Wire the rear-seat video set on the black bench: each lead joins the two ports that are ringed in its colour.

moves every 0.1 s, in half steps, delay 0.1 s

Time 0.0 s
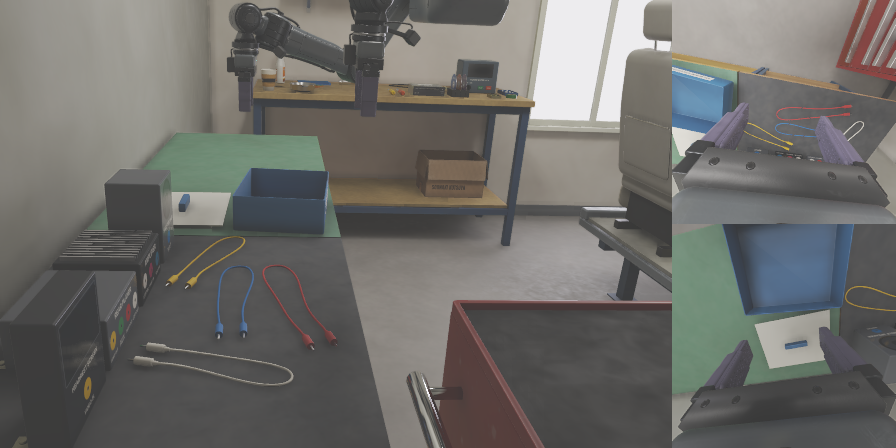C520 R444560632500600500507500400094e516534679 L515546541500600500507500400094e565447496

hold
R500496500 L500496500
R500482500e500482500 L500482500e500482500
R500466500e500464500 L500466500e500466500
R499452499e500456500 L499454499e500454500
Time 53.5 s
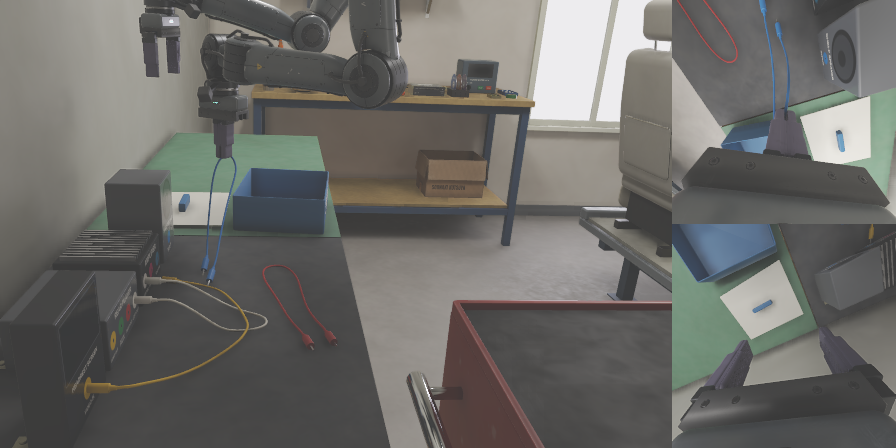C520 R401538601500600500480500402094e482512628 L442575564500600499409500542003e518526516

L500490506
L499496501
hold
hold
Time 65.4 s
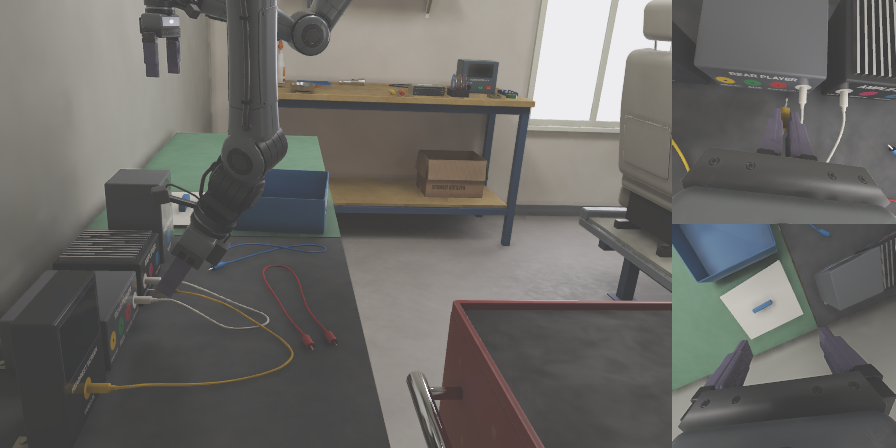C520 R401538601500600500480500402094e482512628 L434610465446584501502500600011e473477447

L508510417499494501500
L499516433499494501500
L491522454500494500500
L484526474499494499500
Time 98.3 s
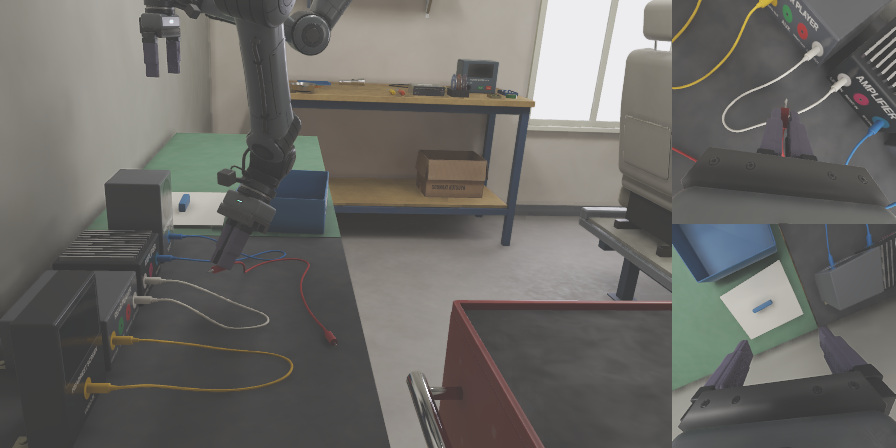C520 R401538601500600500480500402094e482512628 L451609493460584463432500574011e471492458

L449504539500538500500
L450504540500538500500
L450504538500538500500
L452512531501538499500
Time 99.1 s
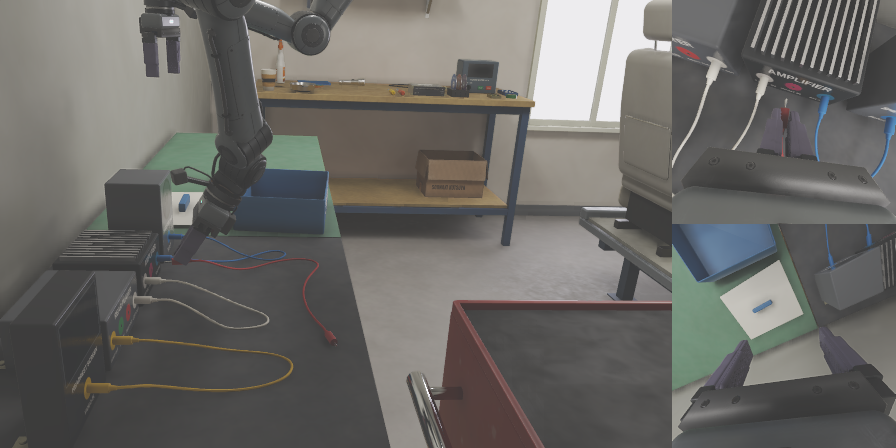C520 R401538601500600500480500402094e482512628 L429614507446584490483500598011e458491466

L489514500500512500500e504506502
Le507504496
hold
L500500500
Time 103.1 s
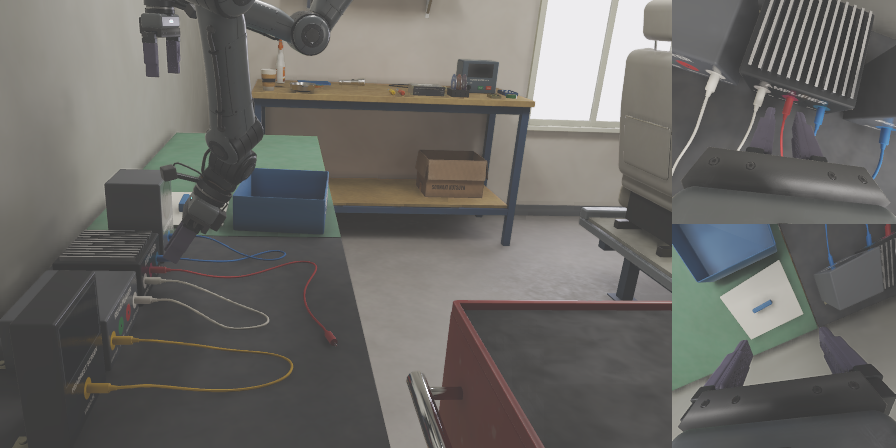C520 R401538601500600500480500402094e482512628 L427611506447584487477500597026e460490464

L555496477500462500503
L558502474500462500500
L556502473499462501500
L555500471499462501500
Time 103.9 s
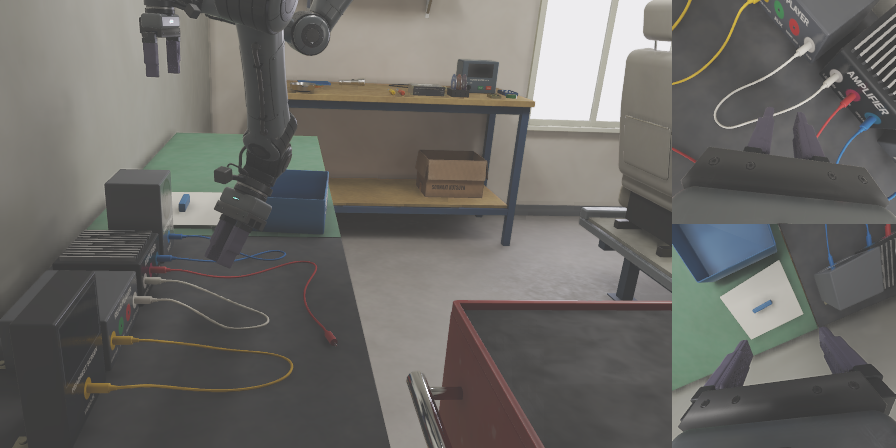C520 R401538601500600500480500402094e482512628 L451609495463584460427500569029e474495458

L556502473500462500500
L556502473500462500503
L558504474500462500500
L556502473500462500500
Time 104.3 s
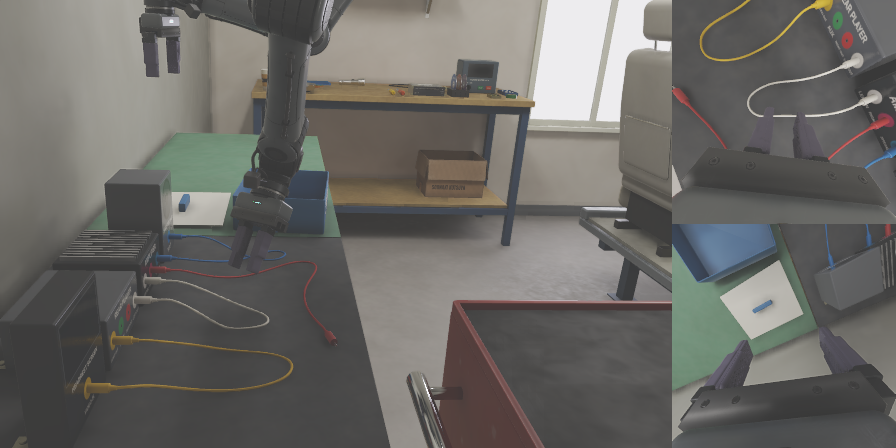C520 R401538601500600500480500402094e482512628 L464610489476584451410500544029e487497455

L555502474500462500504
L555502474500462500500
L556502473500462500500
L555504471500462500500
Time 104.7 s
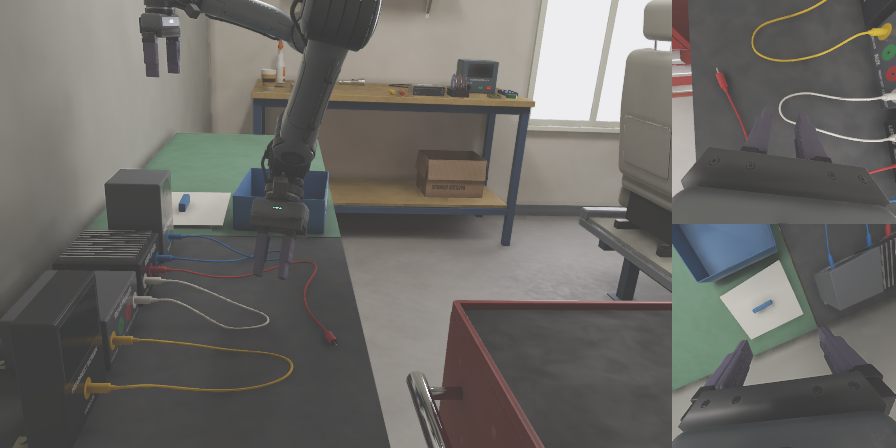C520 R401538601500600500480500402094e482512628 L476610484491584446401500517033e502499454

L554506473500462500500
L555510474500462500500
L555514474499462501500
L551518475499466501500
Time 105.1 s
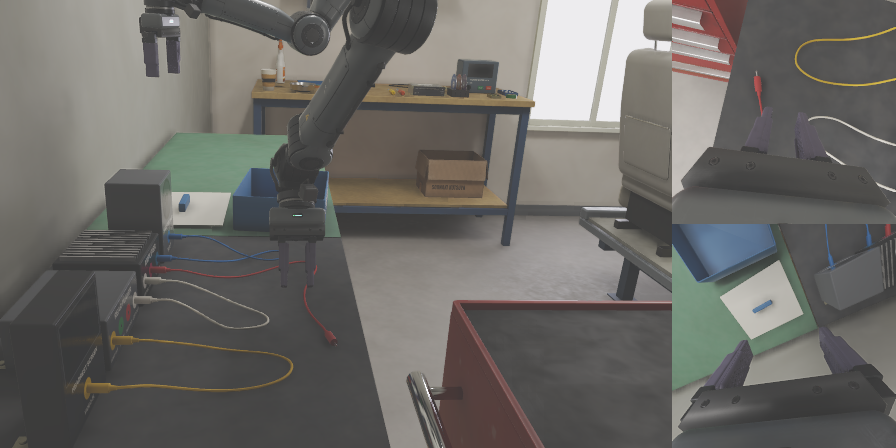C520 R401538601500600500480500402094e482512628 L489612478507584446401500487033e520499456

L542518478500470500500
L530512486500480500500
L519508491500488500500
L507504496500494500500
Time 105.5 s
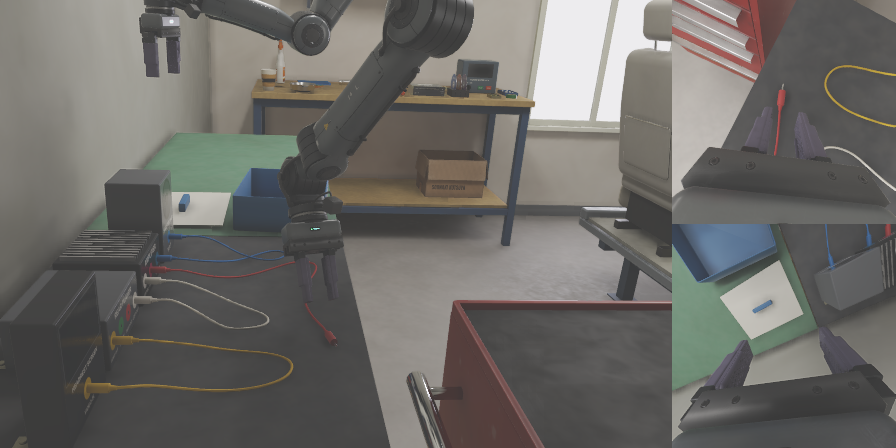C520 R401538601500600500480500402094e482512628 L499615473519584449406500466033e531500461

hold
hold
hold
L500504494500500500489
L502510490
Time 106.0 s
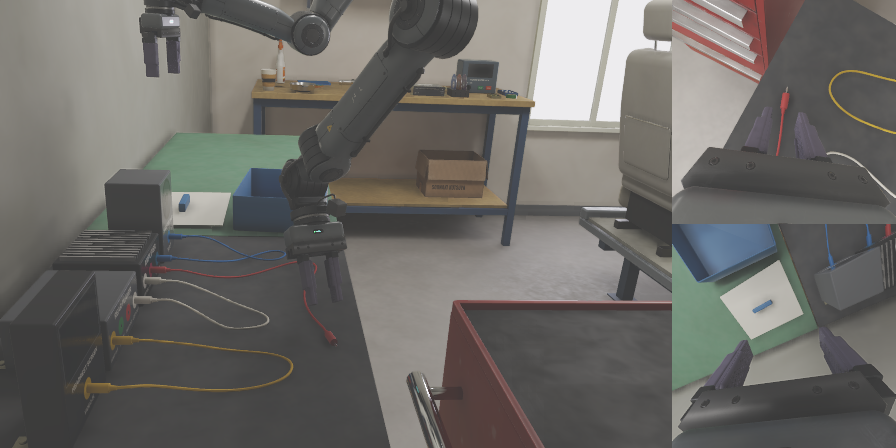C520 R401538601500600500480500402094e482512628 L499616472520584449407500463033e532500461

L505520482500502500500
L508526476
L508528473
L507528478
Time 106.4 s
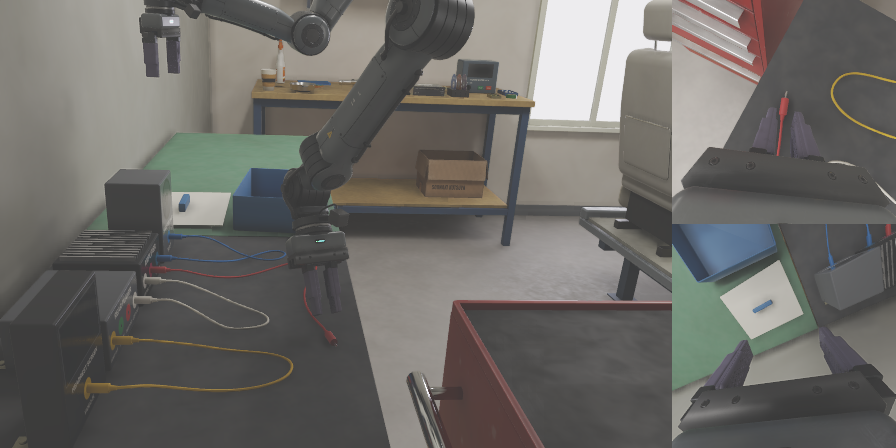C520 R401538601500600500480500402094e482512628 L501620469520584449407500464022e531501461

L506526486
L503522492
L502516496
L500510497
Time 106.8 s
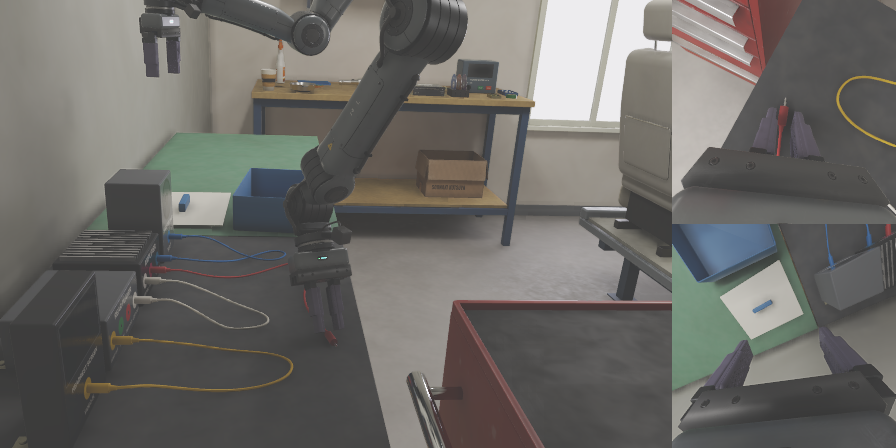C520 R401538601500600500480500402094e482512628 L502625465520584449407500464022e529503462

L501506499
L500502500
hold
L499500499500500500478
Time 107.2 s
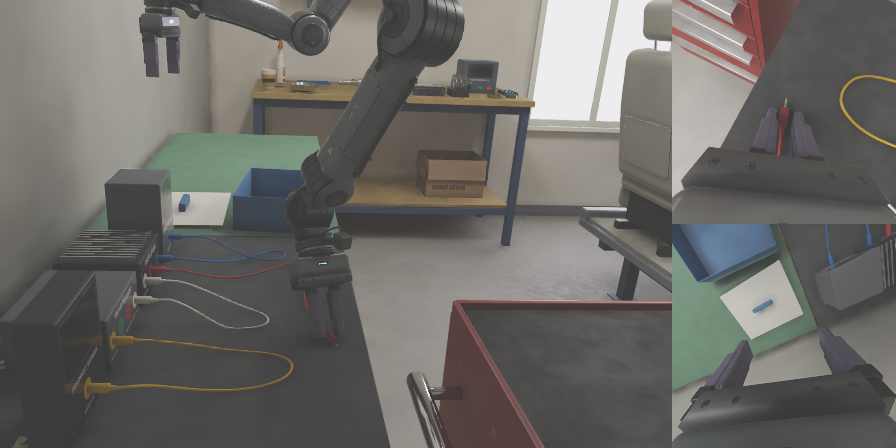C520 R401538601500600500480500402094e482512628 L502627465520584449407500464022e528504463

hold
L500500500
hold
hold
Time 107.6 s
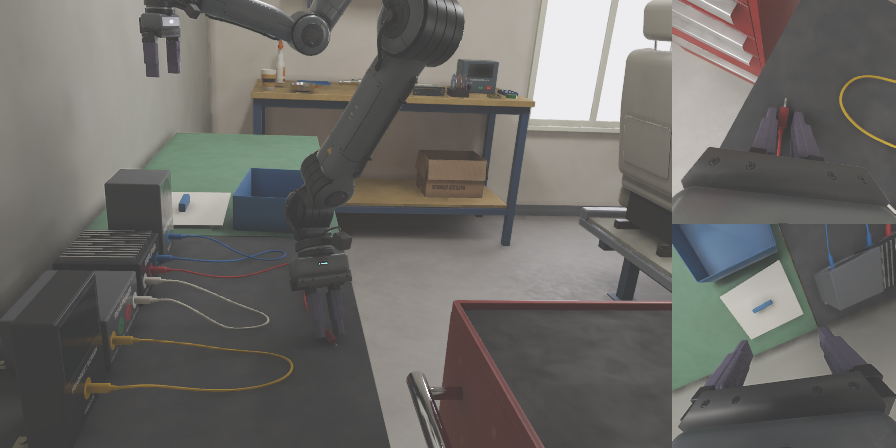C520 R401538601500600500480500402094e482512628 L502627464520584449407500464021e528504463

hold
hold
hold
L500492500500504500500
L499482501500508500500
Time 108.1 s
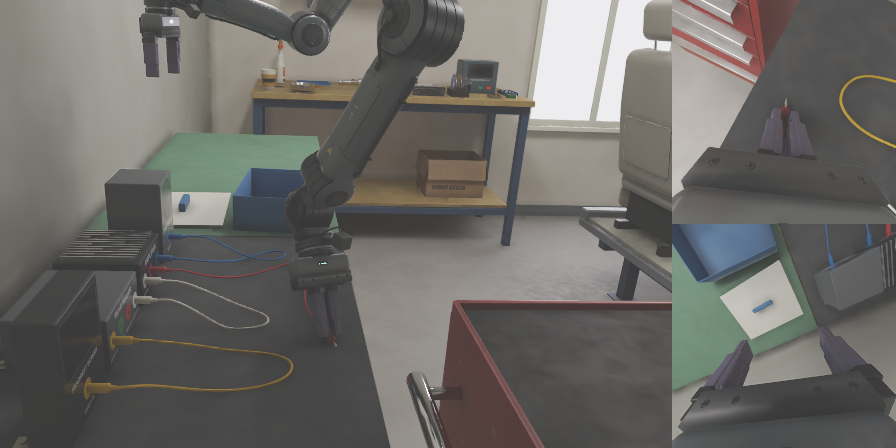C520 R401538601500600500480500402094e482512628 L502627465520584449407500464011e528504463

L492470500500516500500
L483458499500522500500
L472448499500528500500
L460444501500534500500
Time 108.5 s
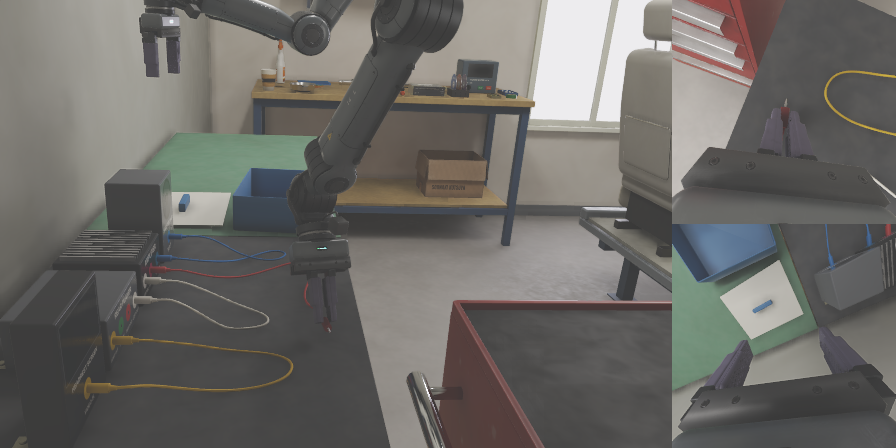C520 R401538601500600500480500402094e482512628 L499619465512584447403500477011e526498457

L449450501500538500500
L443462500500538500500
L443478500500538500500
L445490502500538500500
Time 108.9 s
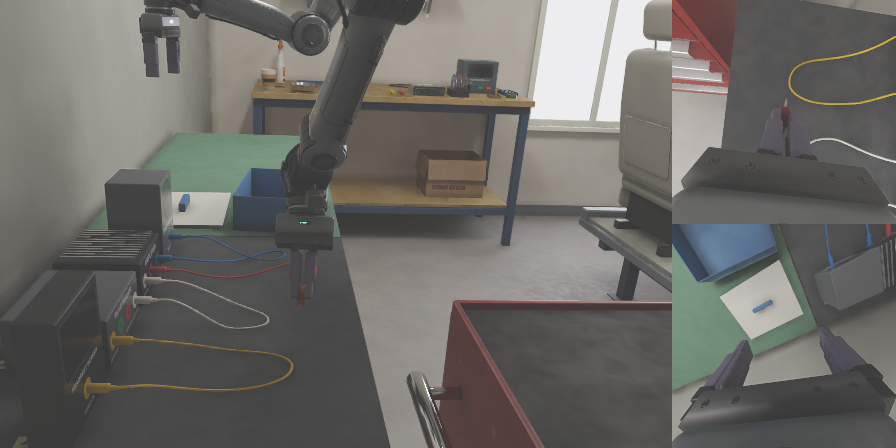C520 R401538601500600500480500402094e482512628 L488609465497584446400500506011e514490448

L443498500500538500500
L443502500500538500500
L443502500500538500500
L442502502500538500500
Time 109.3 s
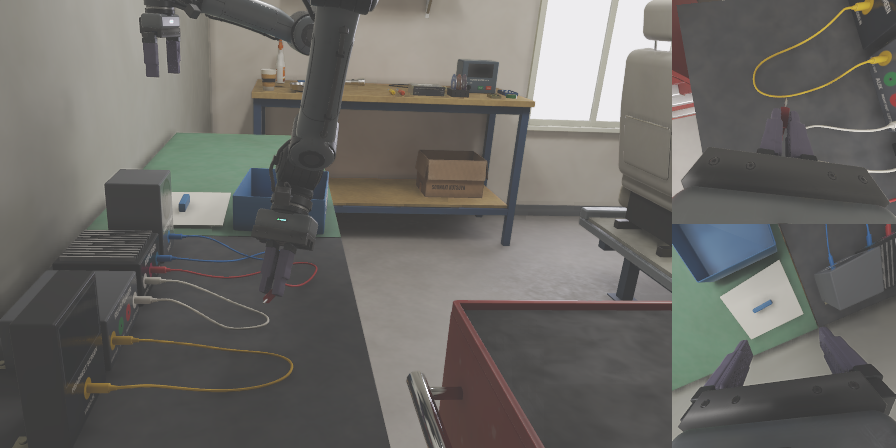C520 R401538601500600500480500402094e482512628 L476609465481584449406500535011e501487446

L443502500500538500500
L443504500500538500500
L443504500500538500500
L442502502501538501500
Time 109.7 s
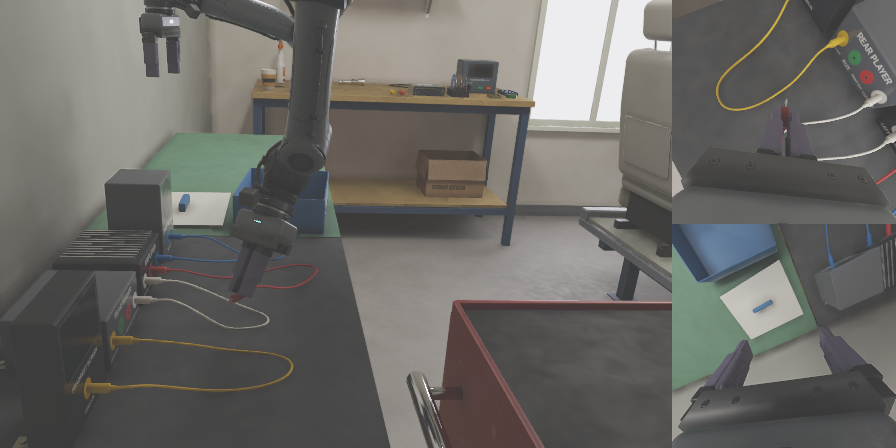C520 R401538601500600500480500402094e482512628 L463610465468584456420500560011e494486446

L442502502501538501500
L445504502500538500500
L445504502500538500500
L443502500500538500500
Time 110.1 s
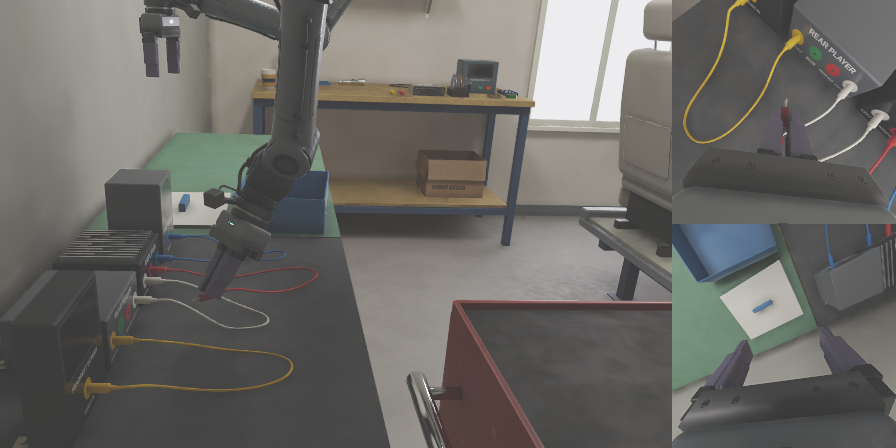C520 R401538601500600500480500402094e482512628 L450610466456584468441500581011e490485445

L443502500500538500500
L445506502500538500500
L449514501500538500500
L456520500500536500500
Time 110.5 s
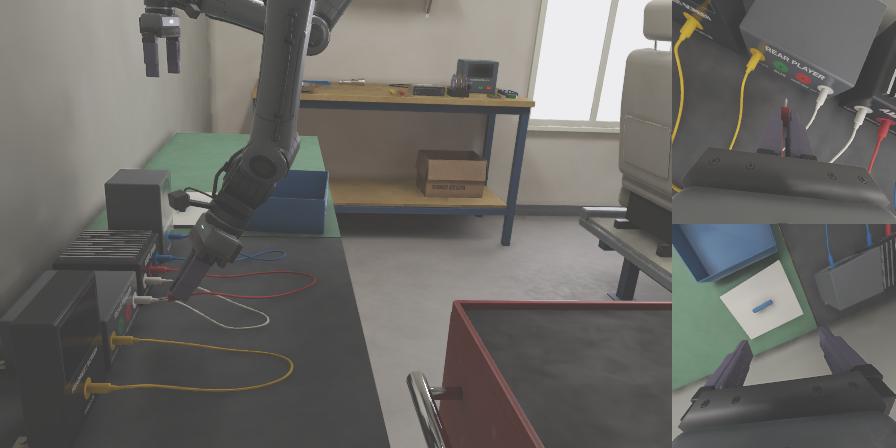C520 R401538601500600500480500402094e482512628 L438611466448584482467500594011e487484445

L463526498500532500500
L469528499500526500500
L482522501501518499500
L489514500501512499500
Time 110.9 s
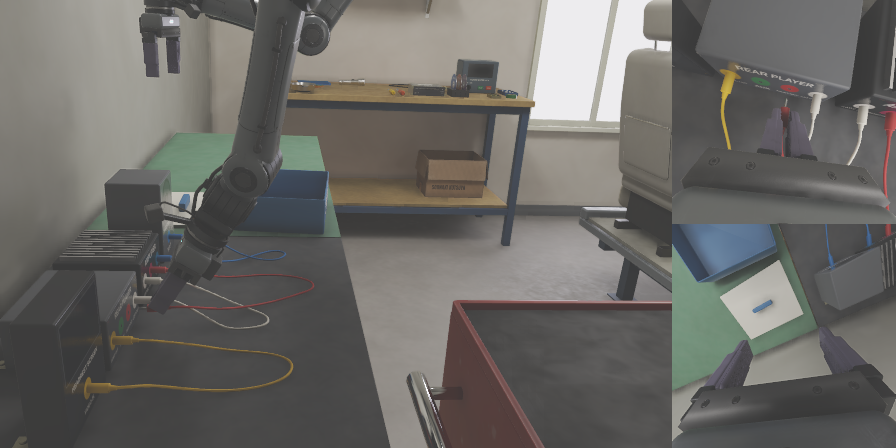C520 R401538601500600500480500402094e482512628 L430617466446584494489500599011e484487448

hold
hold
L500500500
hold
hold
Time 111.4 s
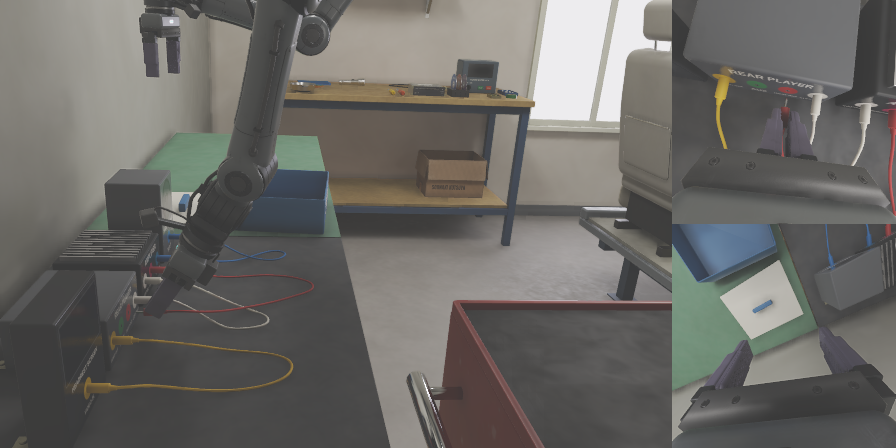C520 R401538601500600500480500402094e482512628 L429618466446584496492500600011e484488449

L496500498
L493500498
L486500499
L483500499
L480500499499500501500
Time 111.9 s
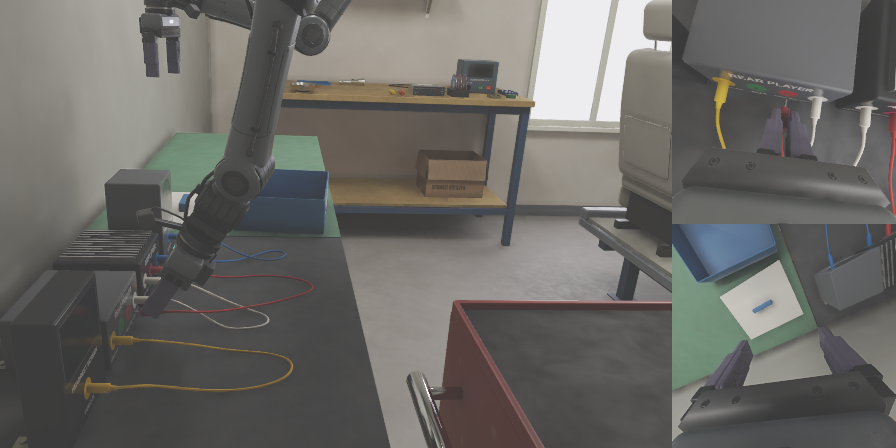C520 R401538601500600500480500402094e482512628 L428618465446584496492500600011e483488449

L479498498
L476496498500500503500
L468492497
L463490496
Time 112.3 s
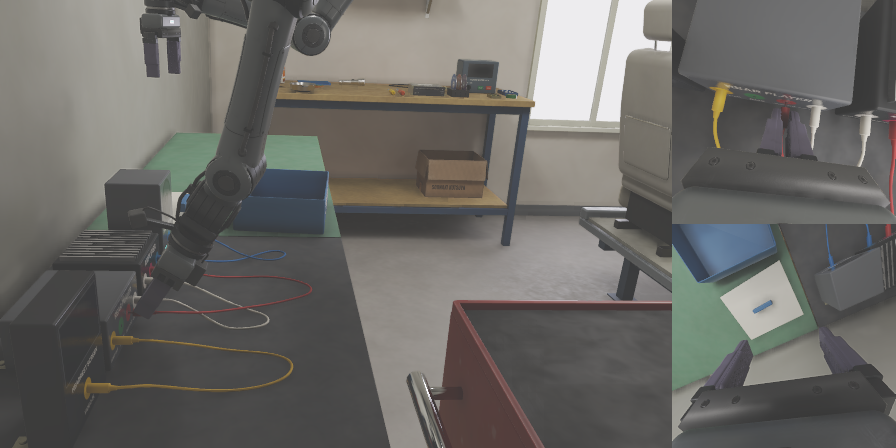C520 R401539601500600500480500402094e482512628 L425619465446584496493500600011e482489450

L455488495501500507500
L452486495
L453486497498498510500
hold
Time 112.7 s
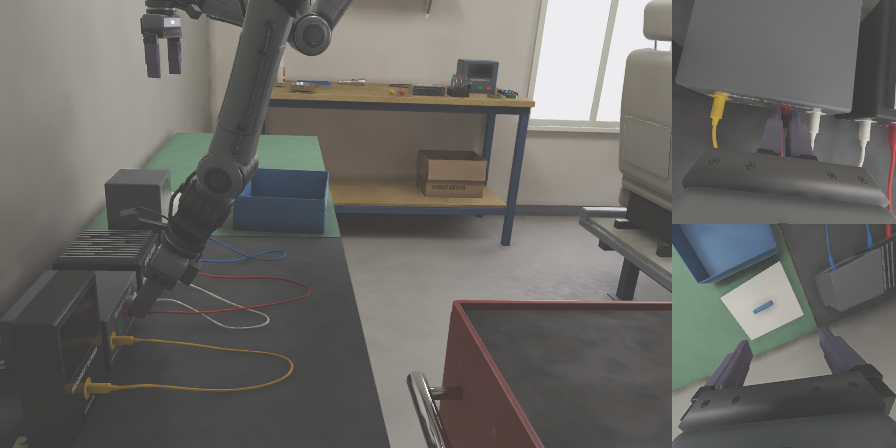C520 R402539601500600500480500402094e482512628 L423619465447585497493500600011e481488450

hold
L468490497501498510500
L479494498501498507500
L492496500
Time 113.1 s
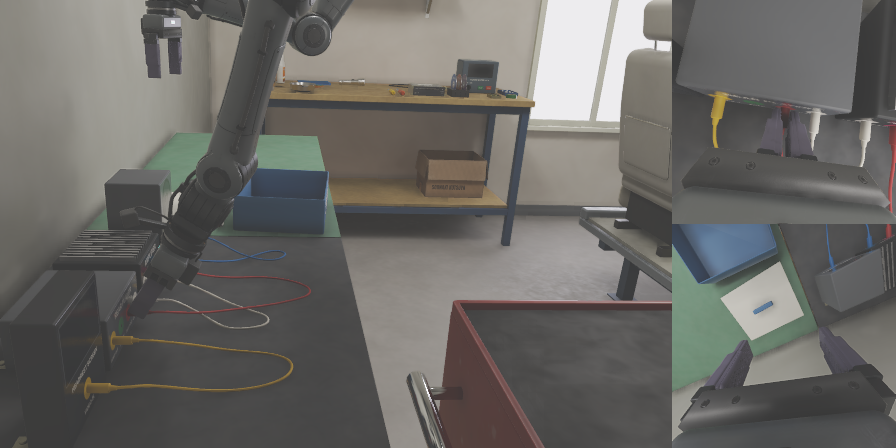C520 R402539601500600500480500402094e482512628 L423619465447585496493501600011e481488450

L500500500500500506515
L503500500500500503500
hold
hold
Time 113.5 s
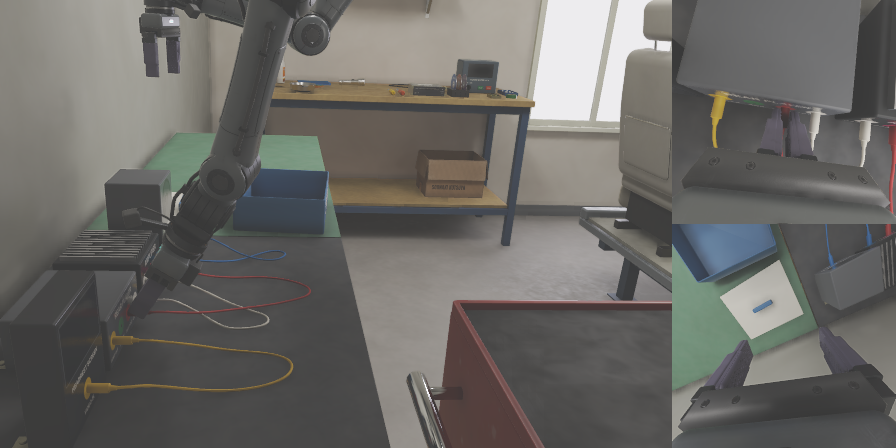C520 R401538601500600500480500402094e482512628 L423619465446584496493500600014e482489450

hold
hold
hold
hold
hold
